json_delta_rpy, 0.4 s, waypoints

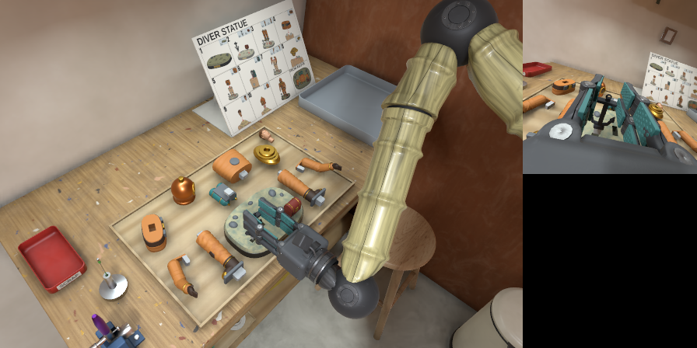R 676 -11 132, 100 2 -1, 2 -100 1, 33. Base. Camera 373 309 725, 47 -50 -73, -71 -71 3

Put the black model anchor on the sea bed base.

{"arm": {"position": {"x": -0.8, "y": 0.8, "z": -1.6}, "rotation": {"roll": 0.1, "pitch": -0.5, "yaw": 0.0}, "grip": 0.00}}
